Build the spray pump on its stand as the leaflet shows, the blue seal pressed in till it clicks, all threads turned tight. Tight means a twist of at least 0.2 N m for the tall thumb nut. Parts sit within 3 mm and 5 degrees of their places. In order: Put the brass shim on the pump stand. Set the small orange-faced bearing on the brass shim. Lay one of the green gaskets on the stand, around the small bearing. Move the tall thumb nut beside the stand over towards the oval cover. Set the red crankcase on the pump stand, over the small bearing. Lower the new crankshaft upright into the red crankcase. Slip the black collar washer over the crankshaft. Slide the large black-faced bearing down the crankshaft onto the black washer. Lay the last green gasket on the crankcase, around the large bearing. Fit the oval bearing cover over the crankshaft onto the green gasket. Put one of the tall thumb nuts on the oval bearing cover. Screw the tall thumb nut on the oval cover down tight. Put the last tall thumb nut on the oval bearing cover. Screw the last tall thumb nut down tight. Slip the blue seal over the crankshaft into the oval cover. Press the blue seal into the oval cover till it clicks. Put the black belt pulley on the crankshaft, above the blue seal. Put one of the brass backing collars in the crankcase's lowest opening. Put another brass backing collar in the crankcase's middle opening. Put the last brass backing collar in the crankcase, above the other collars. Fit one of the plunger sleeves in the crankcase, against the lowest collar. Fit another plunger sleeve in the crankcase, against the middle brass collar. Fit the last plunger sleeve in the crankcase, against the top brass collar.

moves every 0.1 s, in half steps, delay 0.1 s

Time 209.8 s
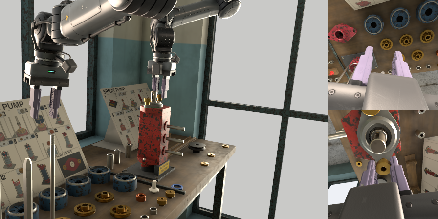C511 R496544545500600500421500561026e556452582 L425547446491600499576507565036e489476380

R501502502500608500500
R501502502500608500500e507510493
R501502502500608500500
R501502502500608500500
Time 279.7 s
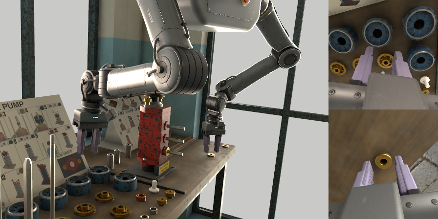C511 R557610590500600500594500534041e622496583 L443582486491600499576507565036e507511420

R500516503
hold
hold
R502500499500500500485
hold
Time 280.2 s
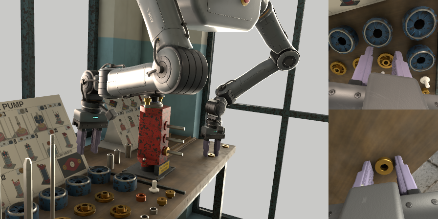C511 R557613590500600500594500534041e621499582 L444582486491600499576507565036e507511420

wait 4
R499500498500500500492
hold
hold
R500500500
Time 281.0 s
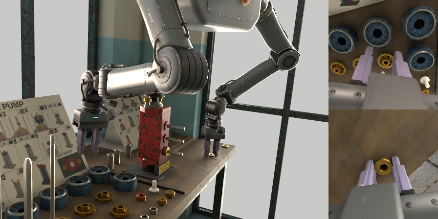C511 R557613590500600500594500534031e621499582 L444582486491600499576507565036e507511420

hold
R500496500
R499478498501498504500
R496460491502494513500
R491454470504488529500
R484456446507482544500
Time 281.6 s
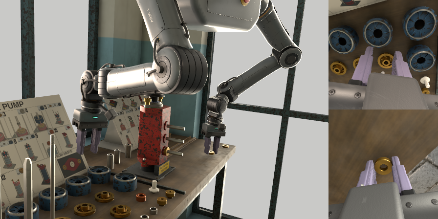C511 R556608589495600501593504536031e624495583 L443582486491600499576507565036e507511420

R477458423509480555500
R470460409512484558500
R467460401515488560500
R467462394518492561500
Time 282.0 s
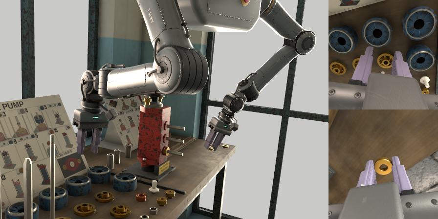C511 R551599573459591503580534549031e635482579 L444582486491600499576507565036e507511420

R467464391520498559500e516522401
R464464391523504557500e503534390
R462464390526508555500
R460466391530510552500
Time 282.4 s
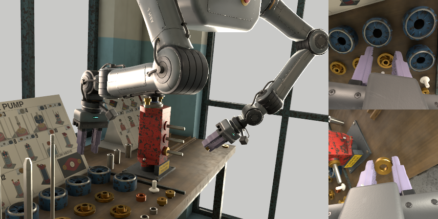C511 R544591550424563514558557558031e638486559 L444582486491600499576507565036e507511420

R457466398535512549500
R454466407538516547500
R453468420540516540500
R454470435537516532500
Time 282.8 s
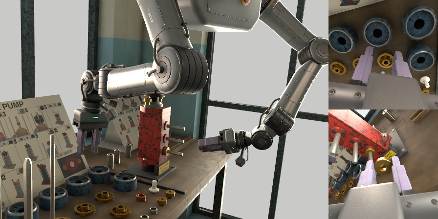C511 R535584528409525534542559569031e628497530 L444582486491600499576507565036e507511420

R457478464528512522500
R464488487516506513500
R475496503
R486498505
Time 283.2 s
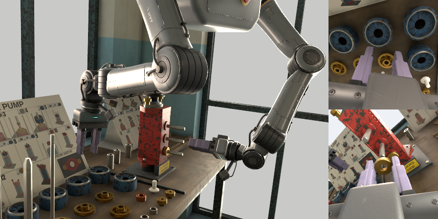C511 R525579518411500545539551577031e613504513 L443582486491600499576508565036e507511420

R495498503500500500500
hold
hold
R490502507500498500500
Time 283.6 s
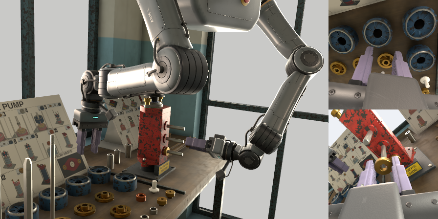C511 R524579519411500545539550577031e612505514 L444582486491600499576507565036e507511420

R478500513
R473498514
R474500511
R467500516
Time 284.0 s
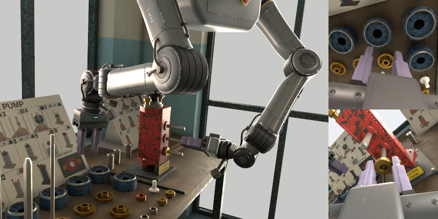C511 R519579521410500544538550578031e612506516 L444582486491600499576507565036e507511420

R456500521
R451500525
R453500523
R463500517
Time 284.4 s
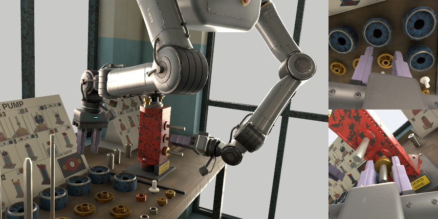C511 R508579527410500544538550578031e608510519 L443582486491600499576507565036e507511420

R474500511
R487500506
hold
hold
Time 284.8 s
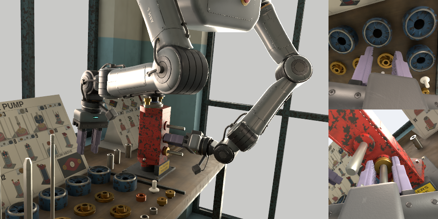C511 R505579528410500544538550578031e607512520 L444582486491600499576507565036e507511420

hold
hold
R497500502502500499510
R497500502502500499509
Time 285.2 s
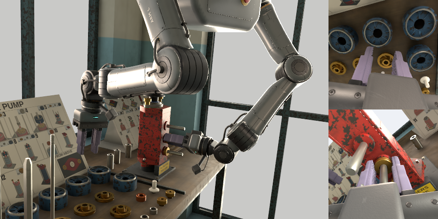C511 R505579528410500544538550578031e607512520 L444582486491600499576507565036e507511420

hold
hold
hold
hold
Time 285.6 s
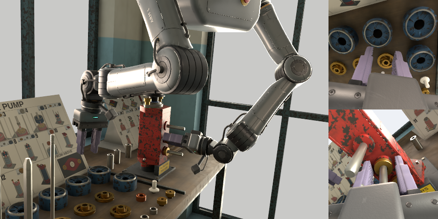C511 R505579529410500544538550578040e607512520 L443582486491600499576507565036e507511420

R511500495
R535500483
R558500471
R572500464
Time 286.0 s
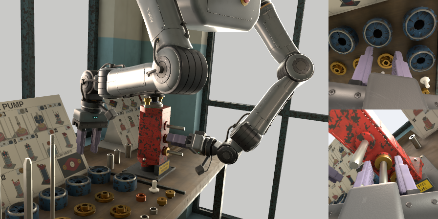C511 R512579525410500544538550578040e610509518 L443582486491600499576507565036e507511420

R574502470499498498500
R568506489493496490500e541474510
R563514517489494478500e559470542
R561522555485492464500e578462579
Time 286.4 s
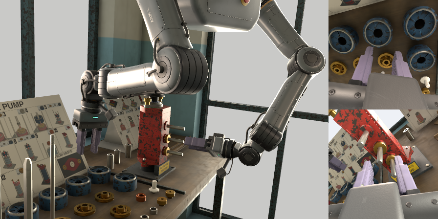C511 R525580521409507542539550577040e616504518 L443582486491600499576507565036e507511420

R557526584478490455500
R549526600478490455500
R545524605480490455500
R543522606482492457500
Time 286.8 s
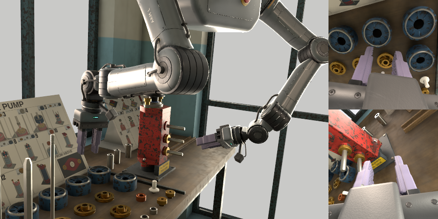C511 R537585540415541532550547573040e632495539 L444582486491600499576507565036e507511420

R544520608484494457500
R543518609486496459500
R543516609487498460500
R546514610487498460500
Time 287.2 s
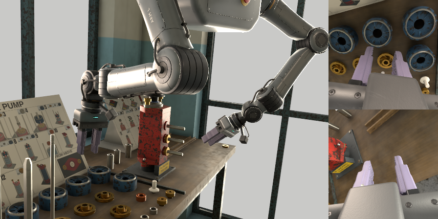C511 R548590567434572521562537570040e639481569 L444582486491600499576507565036e507511420

R548512610488498462500e481444619
R550510612488500462500
R548508610489502464500
R551508606489504464500
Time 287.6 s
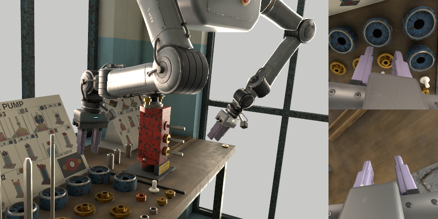C511 R558592589454588513569526567040e635472588 L444582486491600499576507565036e507511420

R553510607487504465500
R556510607487506465500
R559512605489508464500
R559520598487510465500
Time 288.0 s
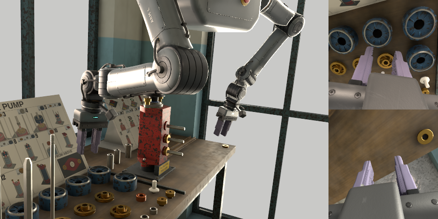C511 R570594613480598507577512563040e629464602 L444582486491600499576507565036e507511420

R553528582488510469500
R537538552492508479500
R519542523495504489500
R507528503
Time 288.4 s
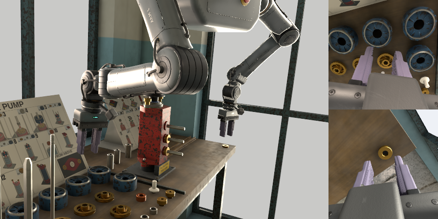C511 R580600628499600501582500557040e625474601 L444582486491600499576507565036e507511420

hold
hold
hold
R499502498
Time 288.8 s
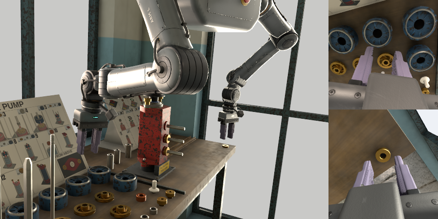C511 R580602629500600500582500557040e624478600 L444582486491600499576507565036e507511420

hold
R498520501
R498546501
R498552497
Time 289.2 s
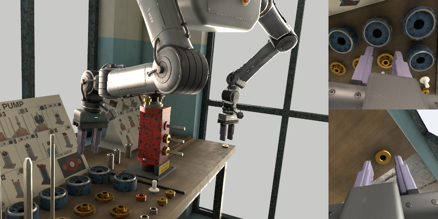C511 R580606629500600500582500557040e623480600 L444582486491600499576507565036e507511420

R499540498
R501522502
R501508502
hold
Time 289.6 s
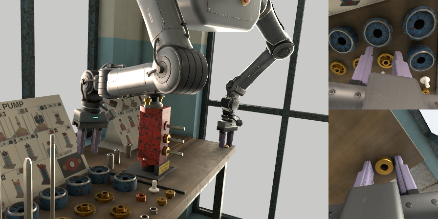C511 R580613629500600500582500557040e620488597 L444582486491600499576507565036e507511420

R500500500500500500486
hold
hold
hold
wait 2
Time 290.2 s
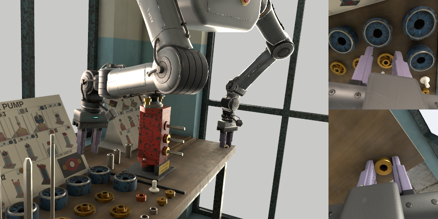C511 R580613629500600500582500557031e620488597 L444582486491600499576507565036e507511420

R500500500500500500492
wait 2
R497472492
R489446478501500502500
R475444451505496511500
R455458419509492523500
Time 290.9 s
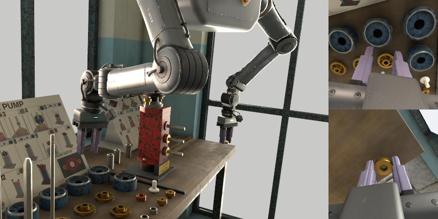C511 R577604623496600502581502558031e625479598 L444582487491600499576507565036e507511420

R443470396511488534500
R440476388513488540500
R442478387514488544500
R445480387514490544500
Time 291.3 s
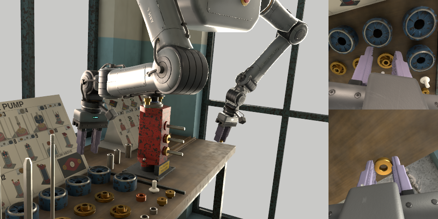C511 R564598599469594510573518566031e632471593 L444582486491600499576507565036e507511420

R446478389515494546500
R448476388515496546500
R449474386515496546500e521540409
R451472385515498546500
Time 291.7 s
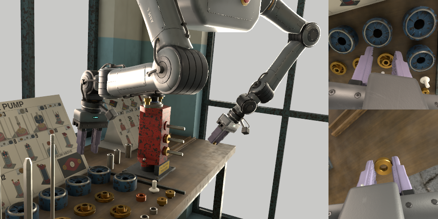C511 R554594578442580516564532570031e637476581 L444582486491600499576507565036e507511420

R452468387515502546500
R454464386515504546500
R455460387515506546500
R457456391515506546500
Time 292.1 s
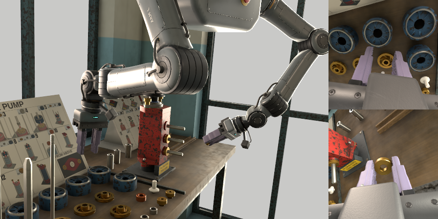C511 R544586553419553525552543574031e639485558 L444582486491600499576507565036e507511420

R458452392516508547500
R458448392518512546500
R456444399520514545500
R455444412518514543500
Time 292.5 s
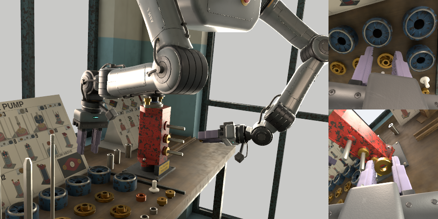C511 R534575529409519537542549576031e632494533 L444582486491600499576507565036e507511420

R454456445512510528500
R456472475505504511500
R470488496502500503500
R485498503
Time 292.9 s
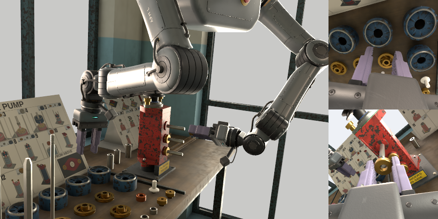C511 R524567519410500544538550578031e621499518 L444582486491600499576507565036e507511420

hold
hold
hold
R489498508
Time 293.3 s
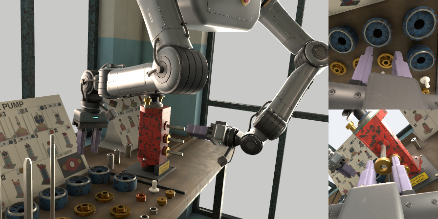C511 R524567519410500543538550578031e621499518 L444582486491600499576507565036e507511420

R476498512498502501500
R473498514
R475500513500500500500
R467500516
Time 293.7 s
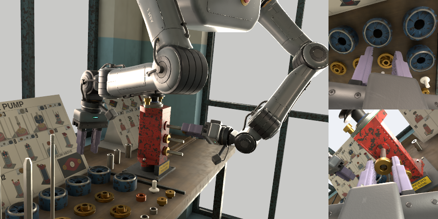C511 R518567522410500544538550578031e620501519 L443582486491600499576507565036e507511420

R456500521
R450498523e480526517
R452500522
R462500519
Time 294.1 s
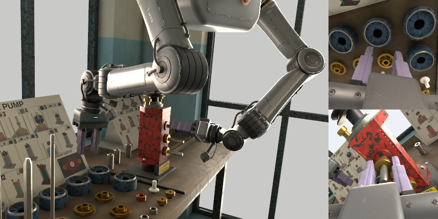C511 R508567527410500544538550578031e616506522 L444582486491600499576507565036e507511420

R475500513
R487500506
hold
hold
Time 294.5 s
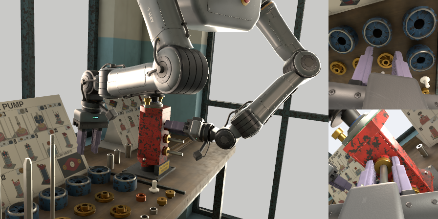C511 R505567528410500544538550578031e615508523 L444582486491600499576507565036e507511420

hold
R497500502500500500510
R497500502500500500509
hold
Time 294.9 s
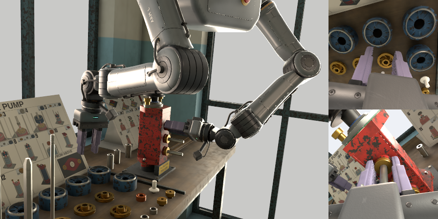C511 R505567528410500544538550578031e615508523 L444582486491600499576507565036e507511420

hold
hold
R502500499
R517500490
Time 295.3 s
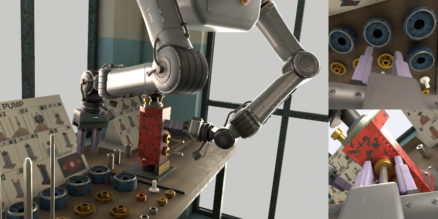C511 R504567529410500544538550578040e614508523 L444582486491600499576507565036e507511420

R544500479
R566500468
R575500464
R572504474
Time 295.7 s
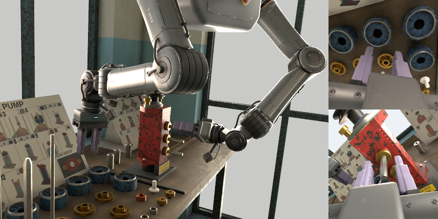C511 R517567522410500544538550578040e619502520 L444582486491600499576507565036e507511420

R565508491499500498500
R543520523495502486493
R518534561486504470500
R493540591481504462500
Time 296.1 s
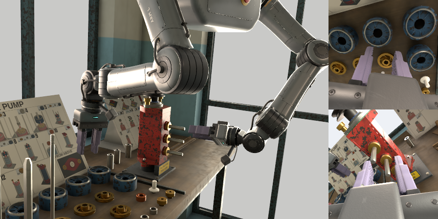C511 R527570525411508545542550576040e624498521 L444582486491600499576507565036e507511420

R476542605480502458500
R463540607480502458500
R456538604480502458500e501518560
R451536601478502459500e487528558
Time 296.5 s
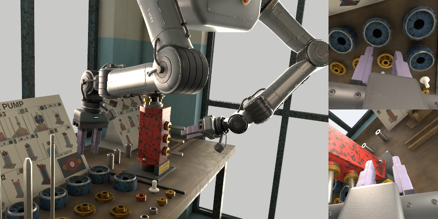C511 R521579548420541543559545567033e629497533 L444582486491600499576507565036e507511420

R447532599477502457500e474536553
R442528595477502457500e459546549
R436526589477502457500e440558550
R430522581476502456500
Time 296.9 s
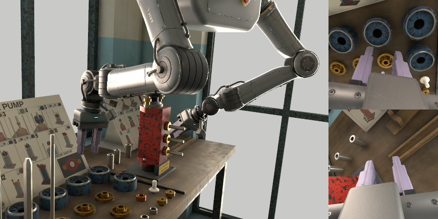C511 R508586569438571534572535560033e624505545 L444582486491600499576507565036e507511420

R425516575475500454500
R417508563475500451500
R410498549474498450500
R404488514474496452500
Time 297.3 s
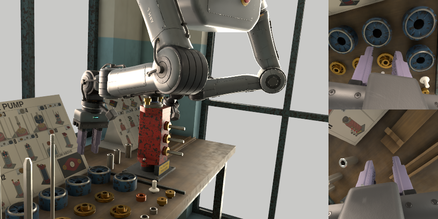C511 R491588585467592520582518554033e601521554 L444582486491600499576507565036e507511420

R407480472475494454500
R420482442481494462500
R436492420487496475500
R463512426491498484500
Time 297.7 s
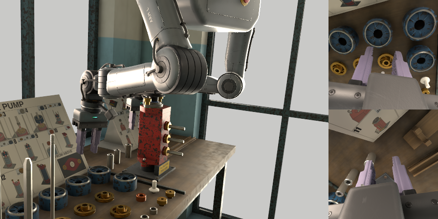C511 R471585578495600503583502556033e563529551 L443582486491600499576508565036e507511420

R483534451
R494536477
hold
R500504500
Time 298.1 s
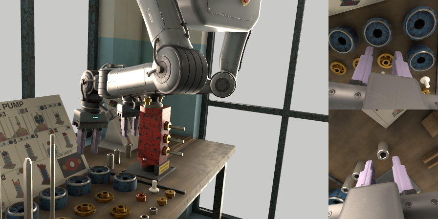C511 R467590569500600500583500556033e555528551 L444582486491600499576507565036e507511420

hold
hold
R500526500500498500500
R500552500
R501558502
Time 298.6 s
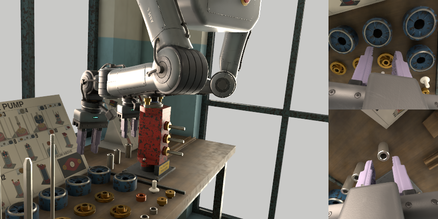C511 R467593569500600500582500557033e555528552 L444582486491600499576507565036e507511420

R500554500
R500544500
R500532500
R500516500
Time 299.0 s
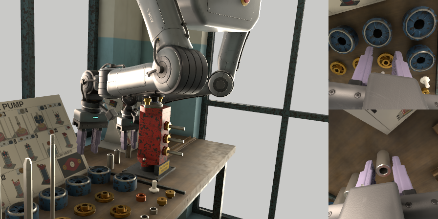C511 R467605569500600500582500557033e553528554 L444582486491600499576507565036e507511420

hold
hold
R500500500500500500486
hold
hold
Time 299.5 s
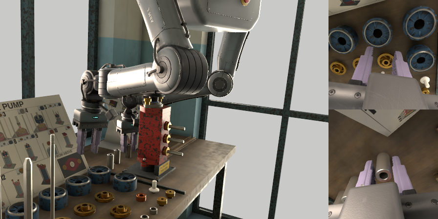C511 R467607569500600500582500557033e553528554 L444582486491600499576507565036e507511420

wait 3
R500500500500500500492
hold
hold
R503472508501500504500
R509446523504500512500
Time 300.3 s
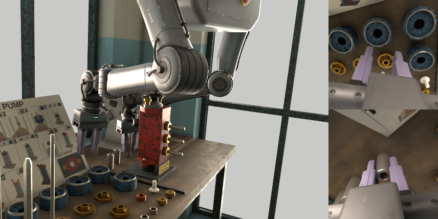C511 R467606569500600500582500557024e554528553 L443582486491600499576507565036e507511420

R530444550507500527500
R554454572510498542500
R580468571514500551500
R596480550518502556500
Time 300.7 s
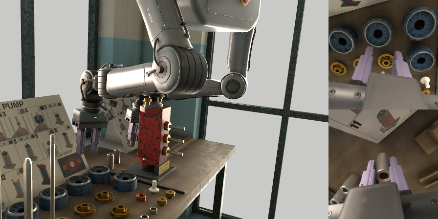C511 R475595581475597506580517558024e578528548 L443582486491600499576507565036e507511420

R604488512520504557500
R605492479522504555500
R600494451521504551500
R593496434520504545500
